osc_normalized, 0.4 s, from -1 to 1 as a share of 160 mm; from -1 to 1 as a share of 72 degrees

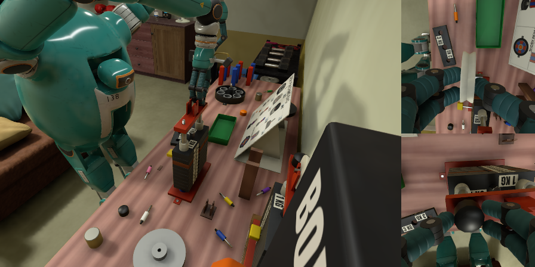R 462 0 317, 0 -12 -99, 0 -99 12, 27, tips 0 -23 145, 12 22 147, -12 22 146. L 413 214 412, -3 0 -100, 100 -1 -3, 9, tips 0 12 145, 12 -13 146, -12 -13 146. Base. Camera 675 -569 623, -28 75 -60, 93 37 4

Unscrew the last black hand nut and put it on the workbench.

[0.003, 0.003, -0.008, -0.004, 0.014, 0.165, 0.84, 0.000, 0.049, -0.017, 0.000, -0.030, -0.010, 0.000, -0.029, -0.005, 0.000, 0.000, 0.000, 0.000, 0.000, 0.000, 1.00, 0.000, 0.000, 0.000, 0.000, 0.000, 0.000, 0.000, 0.000, 0.000, 0.000, 0.000, 0.000]
